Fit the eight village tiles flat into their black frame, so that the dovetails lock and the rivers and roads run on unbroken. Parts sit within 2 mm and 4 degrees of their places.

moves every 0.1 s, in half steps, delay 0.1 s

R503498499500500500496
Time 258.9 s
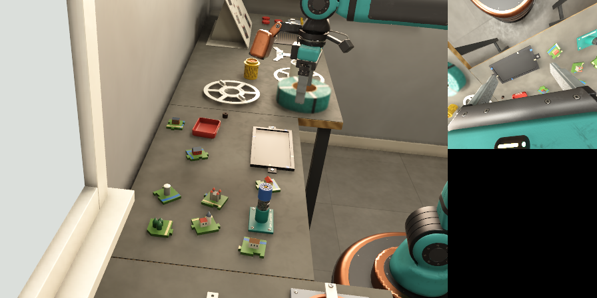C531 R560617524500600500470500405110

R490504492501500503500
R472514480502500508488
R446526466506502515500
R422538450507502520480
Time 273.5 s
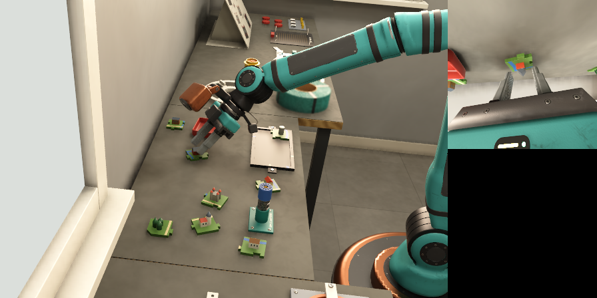C531 R493665526438575477535500406041

hold
R501498498500500500487
hold
hold
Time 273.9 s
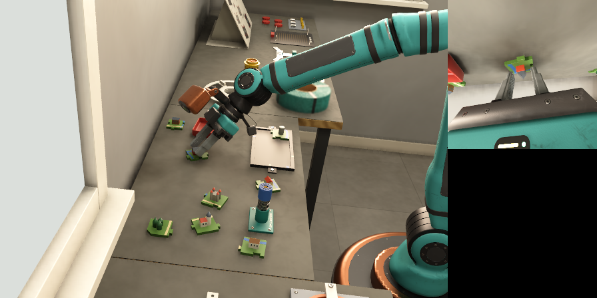C531 R492666526438575477535500406028

hold
R502498501500500500472
hold
hold
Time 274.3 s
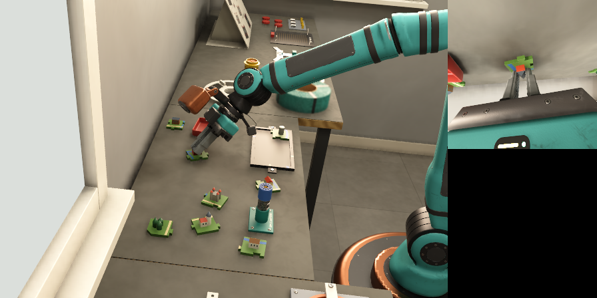C531 R492666526438575477535500406015

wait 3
R503474499500502500500
R508450502500508500500
R526436512500526500500
R548440522500548500500
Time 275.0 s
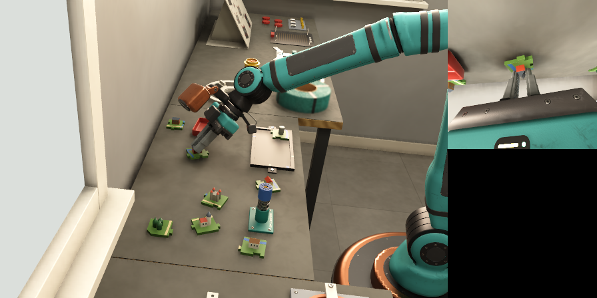C531 R493663526438575478533500406015

R560456528500560500500
R563472527502562501500
R560484528502560501500
R559488526502558501500
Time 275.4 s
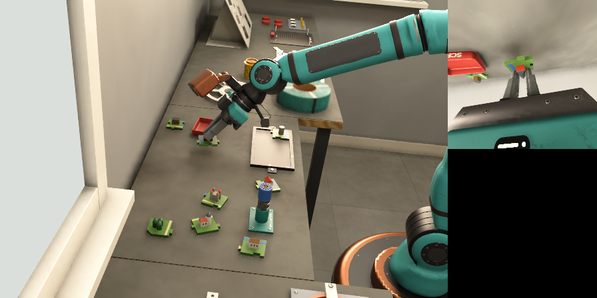C531 R501656530434575496506499400015

R559490526500558500500
R559488526500556500500
R561490526500558500500
R564488528502562501500
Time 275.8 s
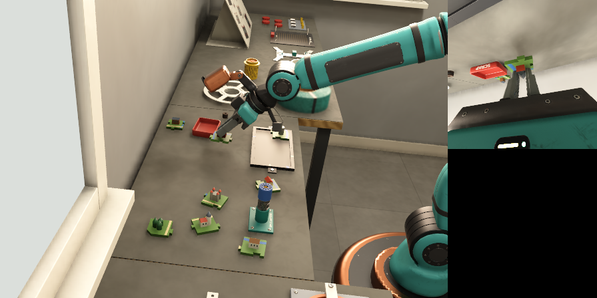C531 R510654534436575516475500403015

R570488530502566501500
R577488533502572501500
R587486536502580501500
R596484537503586499500
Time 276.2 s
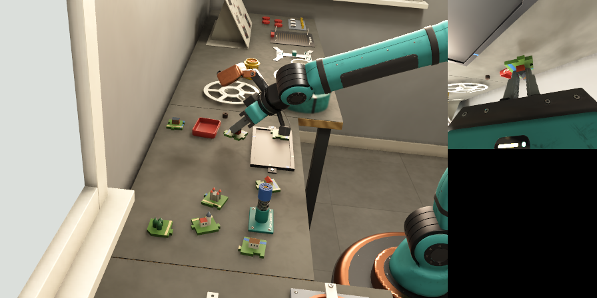C531 R520653539446575537443499418015

R601484537503590499500
R604486534501590498500
R605486533501590498500
R604490530501590498500
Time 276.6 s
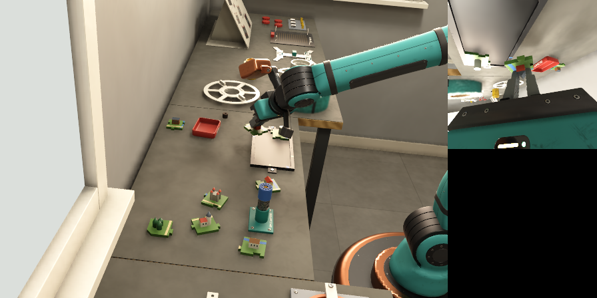C531 R536651545468575558412499453015

R602496526501588498500
R582522520501570498500
R557548513499548497500
R533566507499526497500
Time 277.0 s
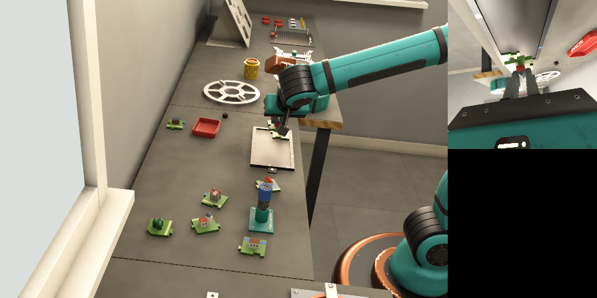C531 R551651549497575566400498497015

R515566501
R507546499
hold
hold
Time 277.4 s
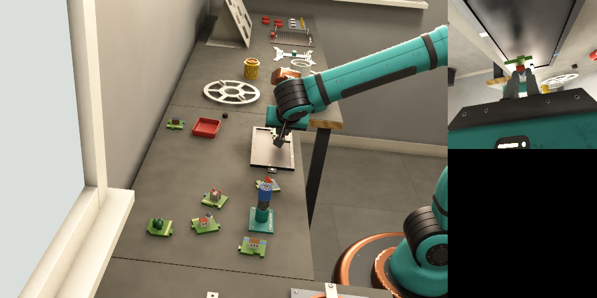C531 R555661550506575566400500509015

hold
hold
R503502499
R501504498
R501506498
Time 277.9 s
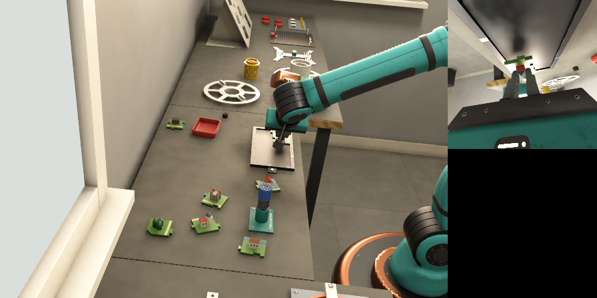C531 R555662550506575566400500509015

R501506498
R502506501
R502508501
R502508501
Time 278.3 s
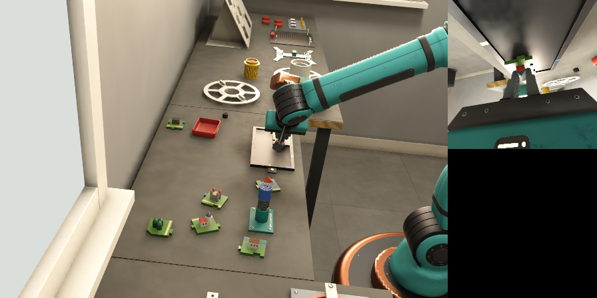C531 R555663550506575566400500509015

R503508499
hold
hold
hold
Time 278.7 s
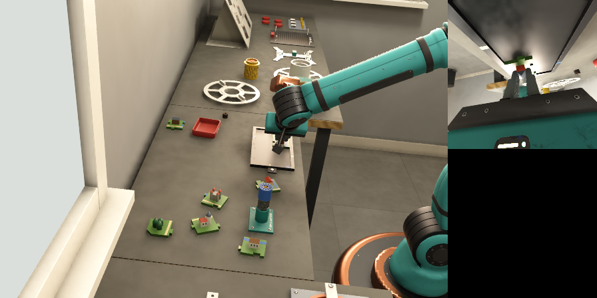C531 R555665550506575566400500509015

hold
hold
R500500500500500500515
hold
hold
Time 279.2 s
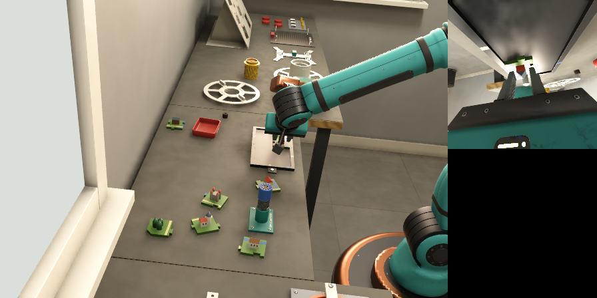C531 R555665550506575566400500509030

hold
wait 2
R503474499
R497452501500498500500
R477432508500484500500
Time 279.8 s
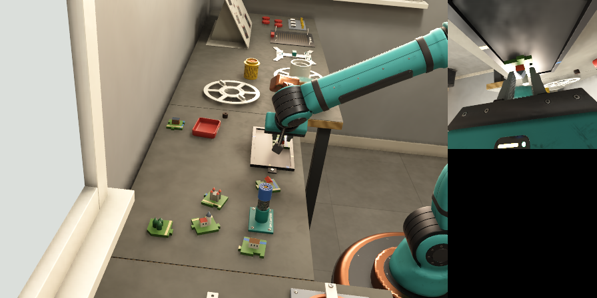C531 R555664550506575566400500509030

R447430517500468500503
R412450527500448500500
R386472533500434500500
R371492536502424501500
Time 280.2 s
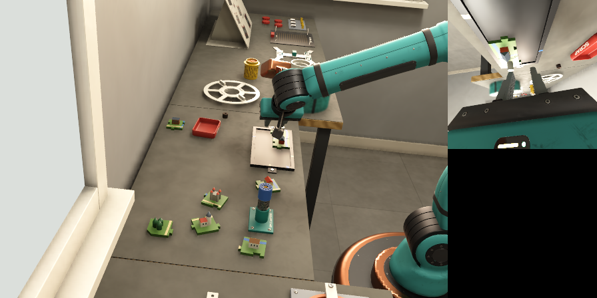C531 R546654553494575565400500490033

R363500537502420501500
R363502537503418504500
R364502535501418503504
R370502534501420503500
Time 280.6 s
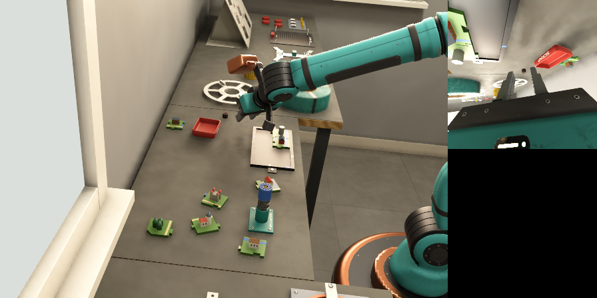C531 R524654558467575557414501449033

R374500531500424504504
R387500527500430504500
R400500525500438504500
R411500522500444504500
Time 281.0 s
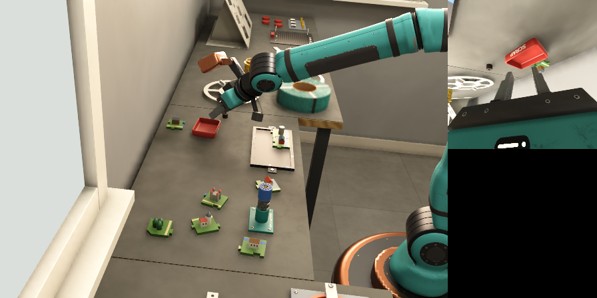C531 R504655563447575539441500419038

R415498522502448505500
R416498520502450505500
R419498519500450504503
R427500517501454503500
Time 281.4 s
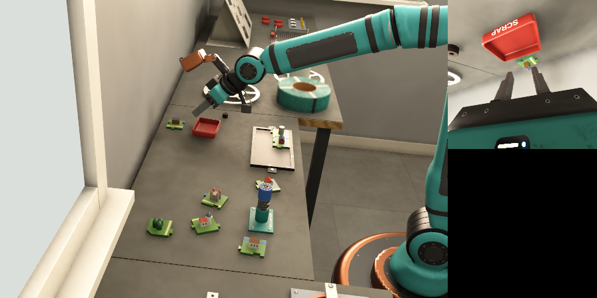C531 R490655566437574522467500406038

R436500513501458503500
R454498509501470503500
hold
R490496501499492502500
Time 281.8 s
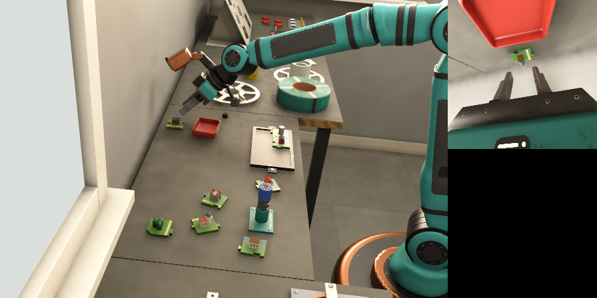C531 R480656569433574508488500401041

hold
R501498498
hold
R501500498
R494512499
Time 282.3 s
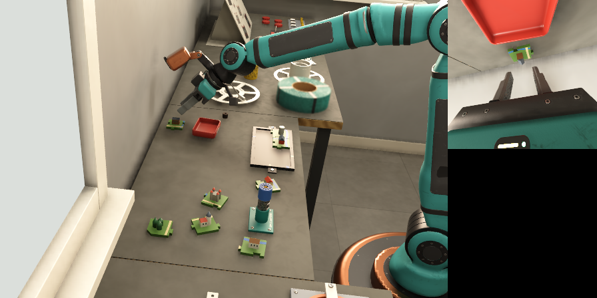C531 R479655569433574507490500401041

R487528499
R481540501
R478544502
R478540502
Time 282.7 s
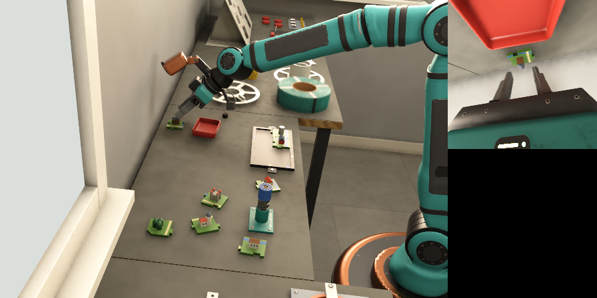C531 R477660569433574507490500401041

R483536502
R488522500
hold
hold
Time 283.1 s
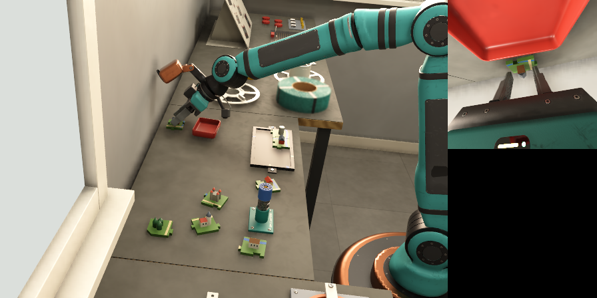C531 R474666569433574507490500401041

R501498498500500500487
hold
hold
hold
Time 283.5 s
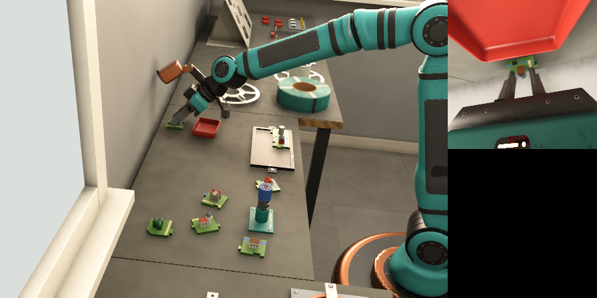C531 R474666569433574507490500401028

R503498499500500500472
hold
hold
hold
hold
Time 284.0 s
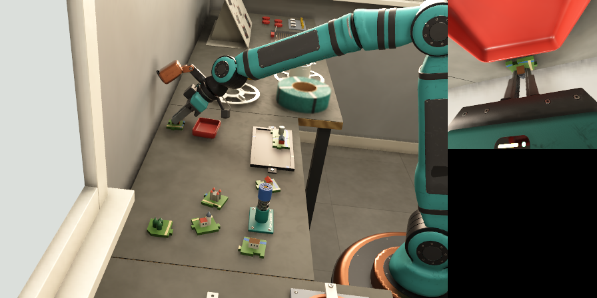C531 R474666569433574507490500401013

hold
R503472499500498500500
R509450496501494498500
R535436487501476498500
R566442475500454500500
R594454465499434502500
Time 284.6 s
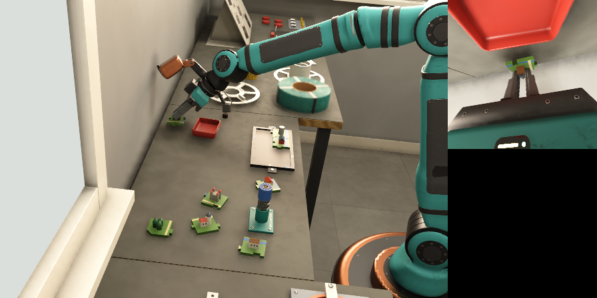C531 R476661569433574504494500400013

R612470459499422502500
R621478454499414502500
R628484454497410501500
R632486454498408499500
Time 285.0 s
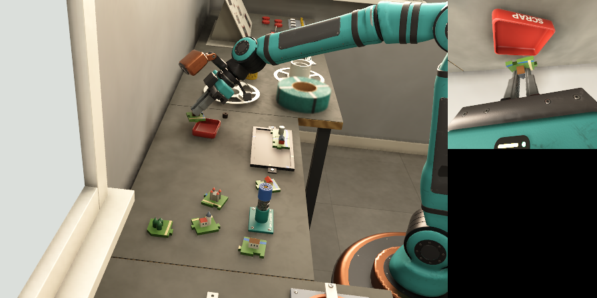C531 R492655563436574479532501405013

R634486455498408499500
R636486456498410499500
R639486458496410498500
R641488459497410496500
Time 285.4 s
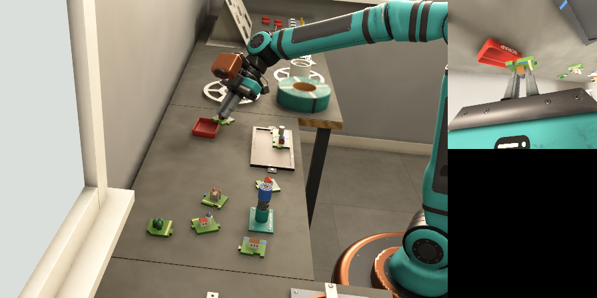C531 R512653556453574451573501432013

R639490462499410497500
R620510468499422497500
R596536475499438497500
R561556484499460497500
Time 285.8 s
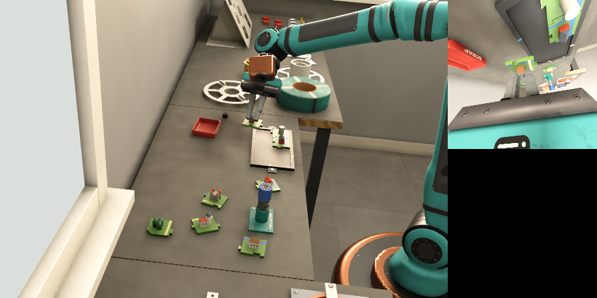C531 R534652550481574435596501473013

R534560491
R515546497
hold
hold
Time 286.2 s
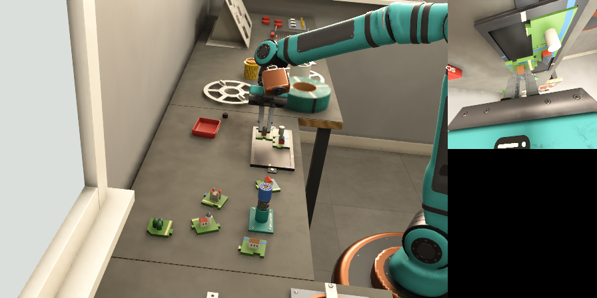C531 R542661548494574433600500490013

R501500498
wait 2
R502500496
R502502496
R502504496
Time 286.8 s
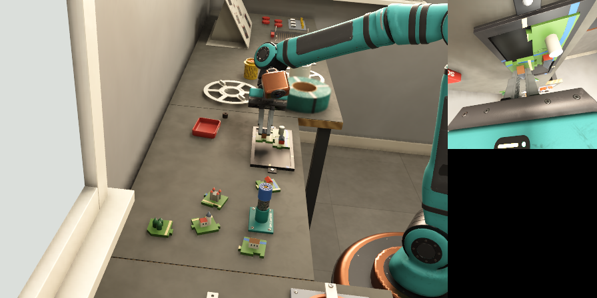C531 R542662548494574433600500490013

R501506498
R501508498
R501508498
R501508498
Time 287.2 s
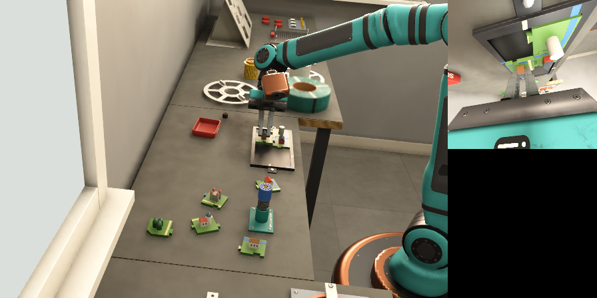C531 R542664548494574433600500490013

R501508498
hold
hold
hold
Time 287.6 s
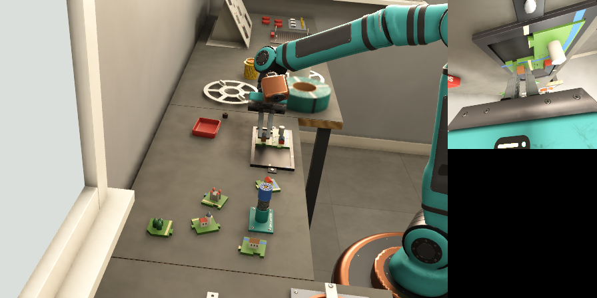C531 R542665548494574433600500490013

R501498498500500500515
hold
hold
hold
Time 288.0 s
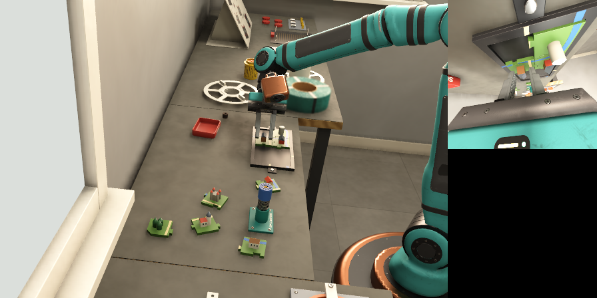C531 R542665548494574433600500490028

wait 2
R501474498
R499450493
R490432472500496500500
R479432443500492500504
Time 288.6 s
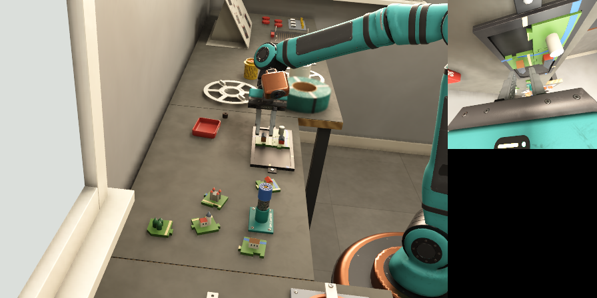C531 R541661547494574433600500491028

R464452412500488500500
R453474390500484500507
R448490378500484500500
R445498372500482500500
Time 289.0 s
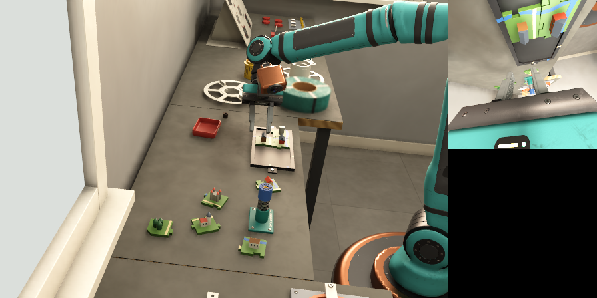C531 R536654534499574433600499497035

R446500370500482500500
R446500370500482500505
R445502372499484502500
R445502372501484503500
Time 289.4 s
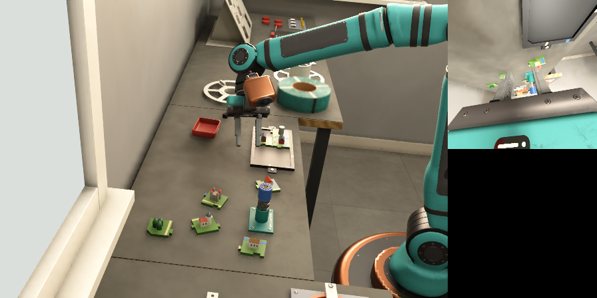C531 R527654513506574433600499507040

R445502372499484502500
R446500370499482502505
R443502371499482502500
R443502371499482502500
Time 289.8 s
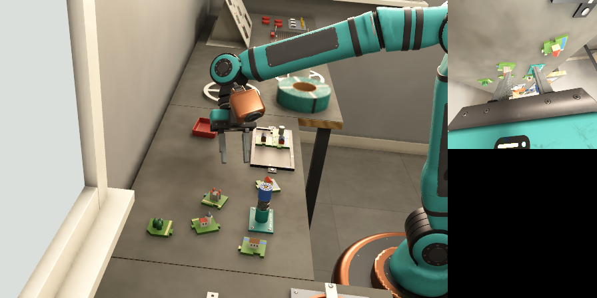C531 R518655493512575435599499517045

R445502372500484500500
R445502372500484500505
R447502375500484500500
R450500384499484502500
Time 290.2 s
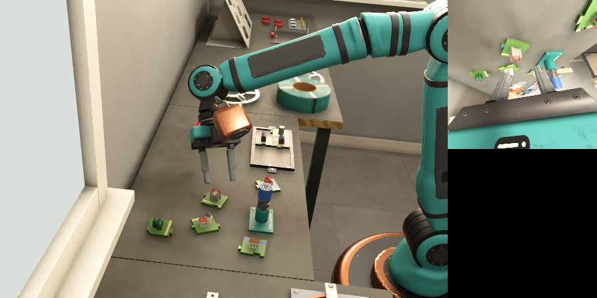C531 R509655472518575437597499526050

R458500402499486502500
R470500426499490502500
R481498455
hold
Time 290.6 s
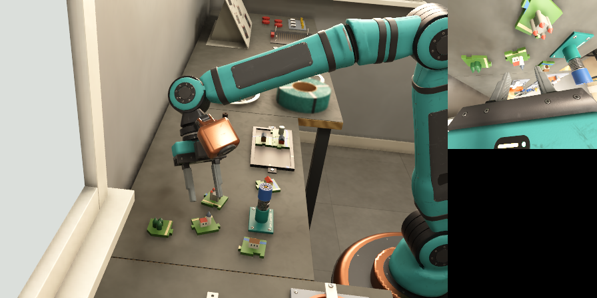C531 R502656457522575438594499533050

hold
hold
R502498501
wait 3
R503498504
hold
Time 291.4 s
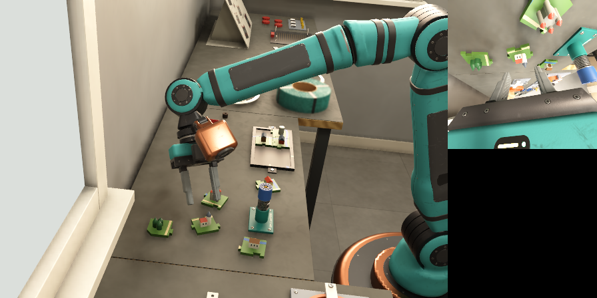C531 R501656455522575438594500534050

hold
hold
hold
R505510496
R507524488
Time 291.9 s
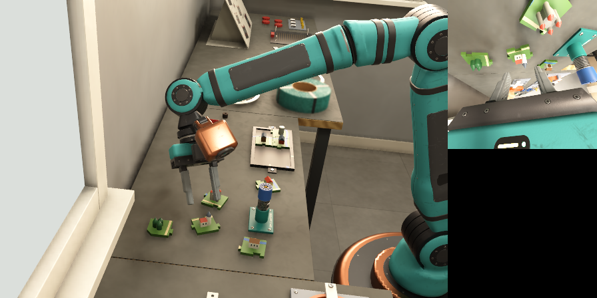C531 R501656455522575438594500534050

R510538482
R512544479
R511544481
R510536482
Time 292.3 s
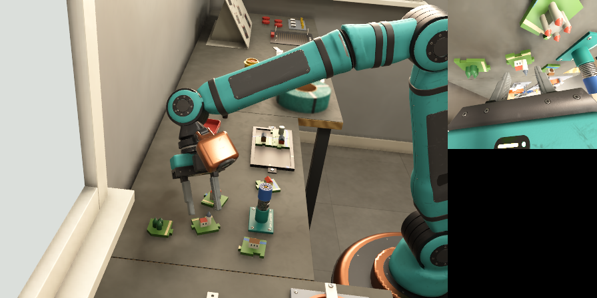C531 R502662453522575438594500534050

R506522489
R505510496
hold
R502498501500500500489
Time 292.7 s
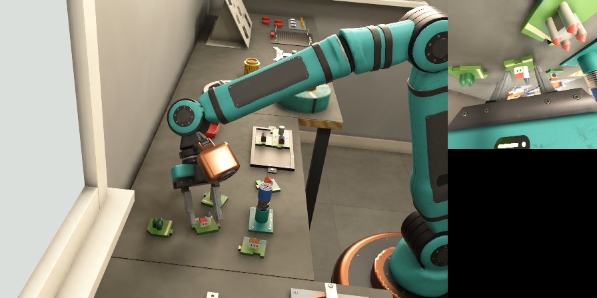C531 R503666451522575438594500534050

R502498501
hold
hold
R502496501500500500461
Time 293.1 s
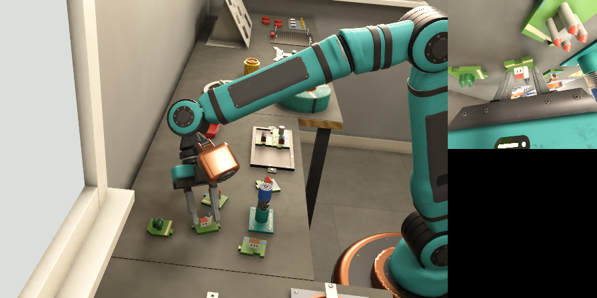C531 R503666451522575438594500534039

hold
hold
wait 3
R504472502
R505446507500504500500
